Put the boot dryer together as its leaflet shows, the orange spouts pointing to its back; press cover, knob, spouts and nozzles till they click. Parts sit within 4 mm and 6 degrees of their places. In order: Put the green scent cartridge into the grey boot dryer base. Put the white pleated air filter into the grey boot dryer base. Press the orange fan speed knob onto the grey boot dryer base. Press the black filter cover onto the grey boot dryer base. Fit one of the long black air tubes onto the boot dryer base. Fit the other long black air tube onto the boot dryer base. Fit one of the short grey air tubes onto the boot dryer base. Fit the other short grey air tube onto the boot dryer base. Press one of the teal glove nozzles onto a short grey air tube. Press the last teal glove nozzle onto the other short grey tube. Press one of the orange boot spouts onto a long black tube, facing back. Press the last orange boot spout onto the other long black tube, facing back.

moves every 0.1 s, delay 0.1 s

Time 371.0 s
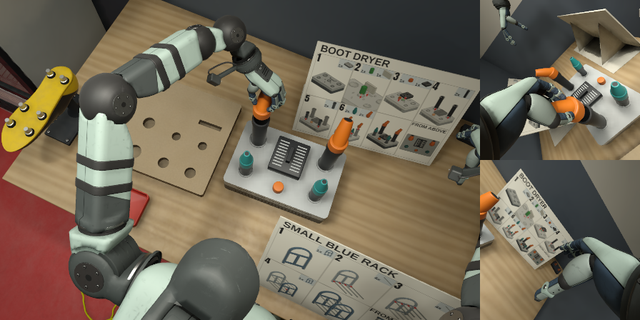C569 R614689321500600500524500597081t513490603i518589604m503590605r489590602e568627238 L516714363495599489408500540027t512480604i517442605m503438606r489440602e447649330

L499502499500499501500
L499504498499499501500
L499505498499499501500
L499505498499499501500
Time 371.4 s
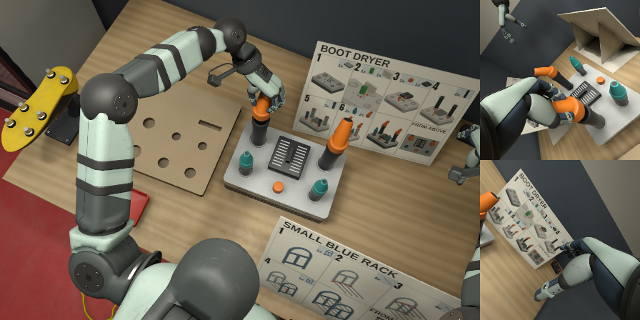C569 R614689321500600500524500597081t513490603i518589604m503590605r489590602e568627238 L516715363495599488408500539027t512480604i517442605m503438606r489440602e447650330

L499505499499499501500
L499505499
L499506499
L499508498
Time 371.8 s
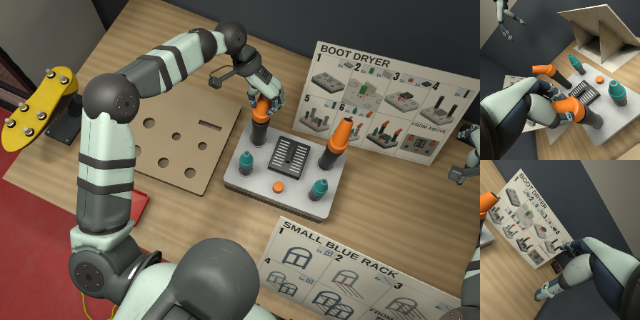C569 R614689321500600500524500597081t513490603i518589604m503590605r489590602e568627238 L516718363494599487408499538027t512480604i517442605m503438606r489440602e448651331

L499511499
L499513499
L499509499
hold
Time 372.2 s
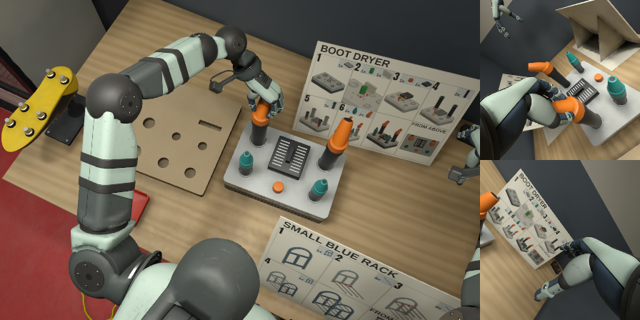C569 R614689321500600500524500597081t513490603i518589604m503590605r489590602e568627238 L516722363494599487408499538027t512480604i517442605m503438605r489440602e448652331

Lt500482495i500505499m501509497
Lt500480494i500506499m501510497
Lt500477493i500507499m501511497r501504499
Lt500476492i500508498
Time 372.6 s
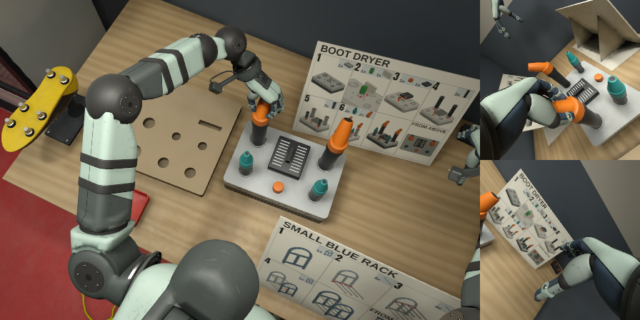C569 R614689321500600500524500597081t513490603i518589604m503590605r489590602e568627238 L516722363494599487408500538027t512480604i518443605m503438605r489441602e448652332

L498504499t500477492
L497507499t500478493i499506499
L497511499
L496513499
L496515499t502480494i500509497m501508498r500502500
L496516499t502481495i500508498
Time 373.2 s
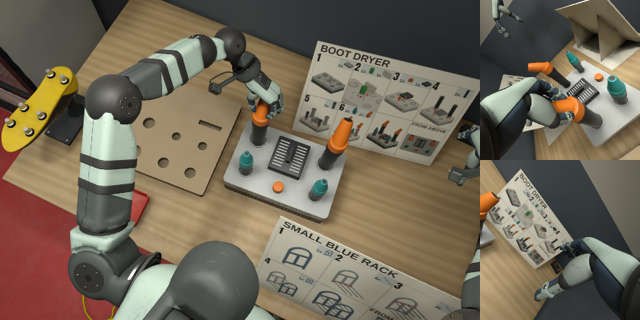C569 R614689320500600500524500597081t513490603i518589604m503590605r489590602e568627238 L516722363495599488408500538027t513480604i517443605m503438605r490441602e448652332

hold
Lt502480494i499508498
Lt502478493i499509497m500509498r500503499
Lt502477493
Lt502475492i499511497m500510499
Lt503473490i499512496m501511498
Lt503472490
L497514499
L497509499i499512497
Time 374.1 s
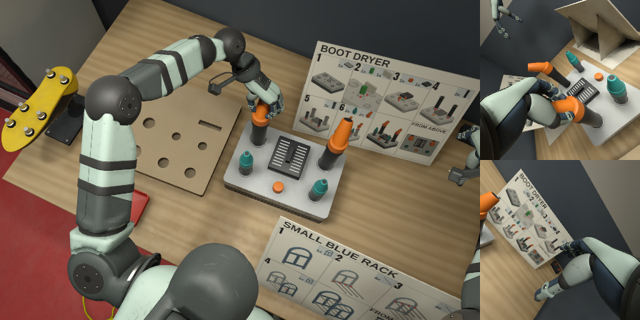C569 R614689320500600500524500597081t513490603i518589604m503590605r489590602e569627238 L516722363495599489408500539026t513480604i518444604m503438604r489441602e448652332

L498504499t502474491m500510498
L498498499t502475492i499511498
L498494499t502477492i499510497
L499494498t501480493i500509497m501509498
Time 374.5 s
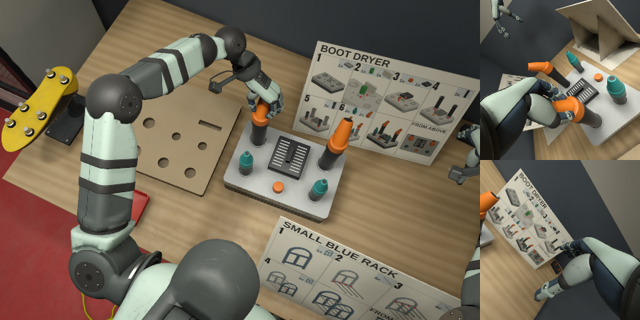C569 R614690321500600500524500597081t513490603i518589604m503590605r489590602e568627238 L516722363494599487408499538026t513479604i518443605m502438605r489441602e448652332

L499495498t500487497i500505499m501507499r501501500
Lt499490498i500504499m501506499
Lt499491498i499503499m501505499
Lt499491498r500501500
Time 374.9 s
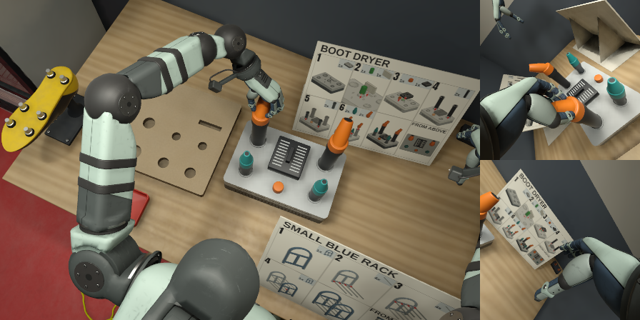C569 R614689321500600500524500597081t513490603i518589604m503590605r489590602e568627238 L516721363494599487408499538027t513480605i518443605m503438605r490440602e448651331

Li500502499
Lt500489497i500504499
Lt500490498i500503499m500504499
L499501499t500497500i500501500m500502500
L499503499t500501500i499500500m500499500r500499500
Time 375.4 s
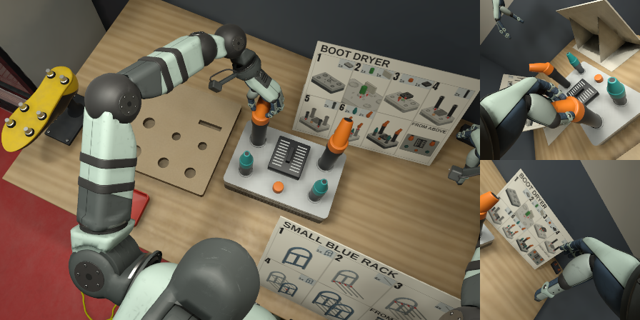C569 R614689321500600500524500597081t513490603i518589604m503590605r489590602e568627238 L516721363494599487408499538027t513480604i518443605m503438605r489440602e448651331

L499504499i500499500
L499503499500501500500t500501500i500499500m500499500r500498500
Lt500501500i500498500m500499500
Lt500503500i500496500m500497500r500497500
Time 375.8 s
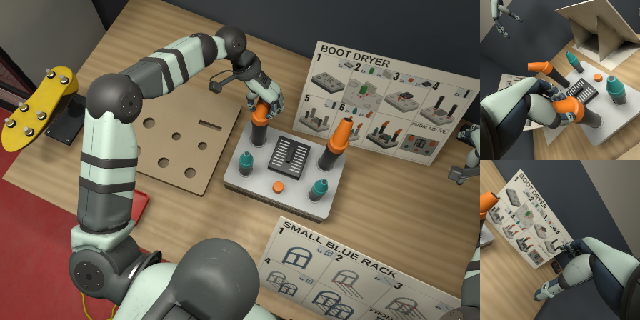C569 R614689321500600500524500597081t513490603i518589604m503590605r489590602e568627238 L516722363494599487408499539030t513482605i518442605m503437605r489439602e448652331

Lt500508500i500492501m500494500r500494500
Lt500510500i500489501m500491500r500491500
Lt500511500i500488501m500489500r500489500
L499498498t499509500i500491500m500491500r500491500
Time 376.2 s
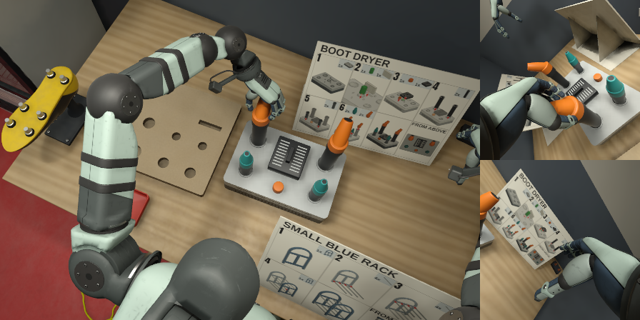C569 R614689321500600500524500597081t513490603i518589604m503590605r489590602e568627238 L516722363493599487408499539046t513490605i518432606m503430606r489432602e448652332

L499493498i500494500m500496500r500494500
L499485499
L499477499
L499470499
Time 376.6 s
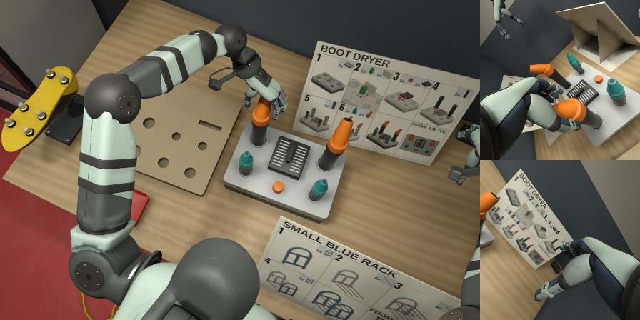C569 R614689321500600500524500597081t513490603i518589604m503590605r489590602e568627238 L516718363494599487408499539060t512497605i518425606m503424606r489424602e448651331

L499462499501500500500
L499455498502500499500
L498453498504500498500
L498453498505500497500
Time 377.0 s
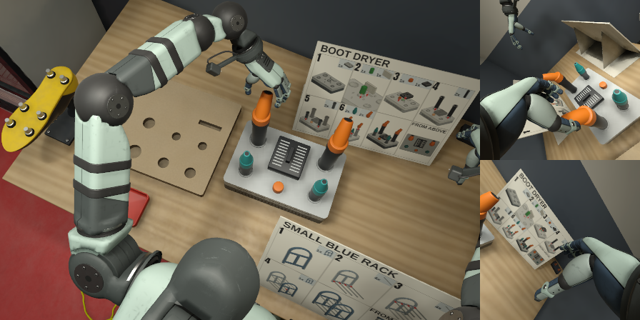C569 R614689321500600500524500597081t513490603i518589604m503590605r489590602e568627238 L516702363494599489408499539060t512497605i518424606m503424606r489424602e446646328

L498455498505500497500
L498461498505500497500
L499472498505500497500
L499484498504500498500
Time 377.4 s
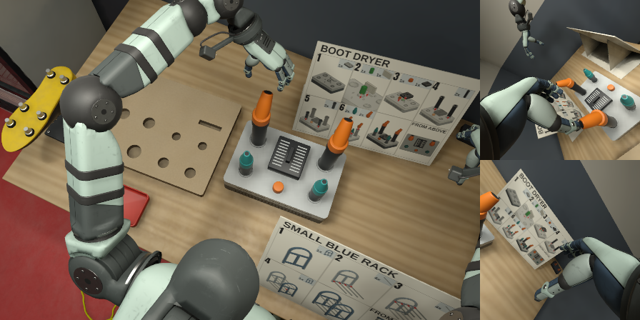C569 R614689321500600500524500597081t513490603i518589604m503590605r489590602e568627238 L516684363499600497408500539060t512497605i518424606m503424606r489424602e444641323

L499493499
L499498499501500500500
hold
hold
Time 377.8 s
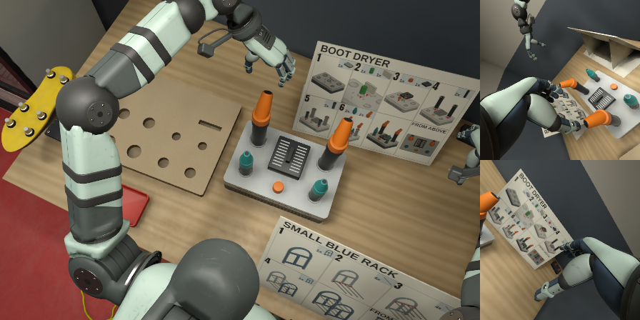C569 R614689321500600500524500597081t513490603i518589604m503590605r489590602e568627238 L516681363500600500408500539060t512497605i518424606m503424606r489424602e443639321

hold
hold
hold
hold
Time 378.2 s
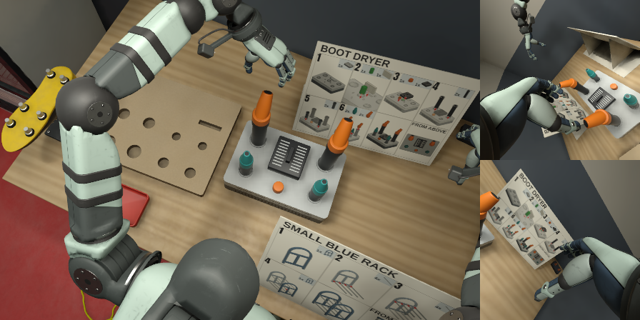C569 R614689321500600500524500597081t513490603i518589604m503590605r489590602e568627238 L516681363500600500408500539060t512497605i518424606m503424606r489424602e443639321

hold
hold
hold
hold
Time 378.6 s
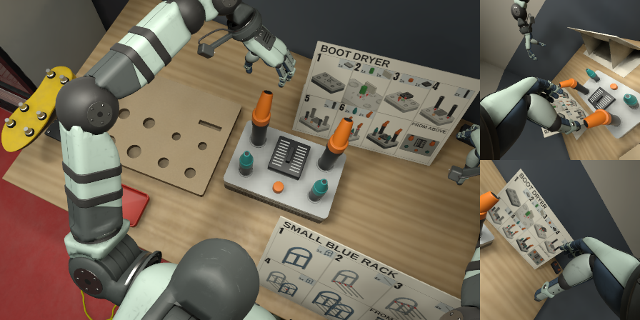C569 R614689321500600500524500597081t513490603i518589604m503590605r489590602e568627238 L516681363500600500408500539060t512497605i518424606m503424606r489424602e443639321

done
